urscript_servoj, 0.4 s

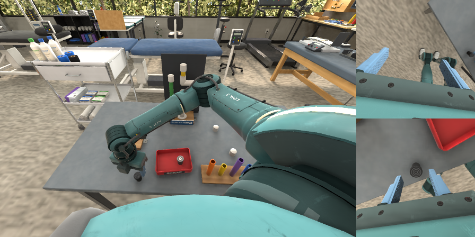R joints 78 22 -103 104 -105 76 -47, 380 -37 73, 0 0 -100, -75 -67 0, 56. L joints -29 128 29 105 120 -77 30, 426 336 320, 0 0 -100, 0 -100 0, 110. Torso joints 368. Base. Head -34 44. Camera 97 -47 580, 59 -41 -69, -57 -82 0
servoj([1.3639, 0.3756, -1.7969, 1.8093, -1.8314, 1.3295, -0.8139]) # right
rq_move(125) # right
servoj([-0.5111, 2.2325, 0.5006, 1.8258, 2.1030, -1.3376, 0.5211]) # left
rq_move(0) # left
set_torso([0.368])
set_base([0.000, 0.000, 0.0000])
set_head([-0.6009, 0.7654])

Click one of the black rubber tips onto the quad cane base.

servoj([1.3106, 0.3643, -1.8310, 1.7631, -1.8842, 1.2826, -0.8246]) # right
rq_move(146) # right
set_base([0.000, 0.000, -0.0001])
